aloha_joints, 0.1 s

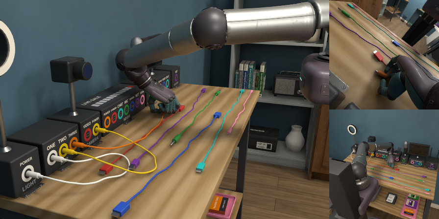R joints -24 94 -66 49 49 96 152, 584 -61 795, 4 -19 -98, -98 -21 0, 11, tips 17 29 106, 17 66 107, 7 44 74, -9 40 65, -22 39 59. Torso joints 726. Base. Camera 184 998 1196, 33 -89 -32, -94 -35 0
[-0.421, 1.640, -1.161, 0.849, 0.852, 1.679, 2.658, 0.12, 0.017, 0.029, 0.106, 0.017, 0.066, 0.107, 0.007, 0.044, 0.074, -0.009, 0.040, 0.065, -0.022, 0.039, 0.059, 0.726, 0.000, 0.000, 0.000]

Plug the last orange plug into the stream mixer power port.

[-0.418, 1.643, -1.160, 0.846, 0.852, 1.677, 2.659, 0.12, 0.018, 0.029, 0.107, 0.017, 0.065, 0.108, 0.007, 0.044, 0.075, -0.009, 0.040, 0.065, -0.021, 0.039, 0.059, 0.726, 0.000, 0.000, 0.000]
